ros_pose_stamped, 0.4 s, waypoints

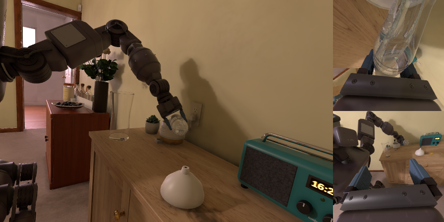R 481 -117 404, -17 98 -7, 98 17 -1, 94. L 526 715 131, 58 24 -78, 44 71 55, 58. Camera 1037 247 297, -77 61 -17, 60 79 12
right_pose: {position: {x: 0.4814, y: -0.1171, z: 0.4039}, orientation: {x: -0.471, y: -0.559, z: -0.436, w: 0.524}}
right_gripper: {position: 0.0940}
left_pose: {position: {x: 0.5261, y: 0.7149, z: 0.1306}, orientation: {x: 0.308, y: 0.892, z: 0.221, w: 0.246}}
left_gripper: {position: 0.0576}

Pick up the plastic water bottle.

right_pose: {position: {x: 0.4815, y: -0.1174, z: 0.4039}, orientation: {x: -0.471, y: -0.559, z: -0.437, w: 0.524}}
left_pose: {position: {x: 0.5252, y: 0.7149, z: 0.1344}, orientation: {x: 0.304, y: 0.891, z: 0.218, w: 0.256}}
left_gripper: {position: 0.0529}
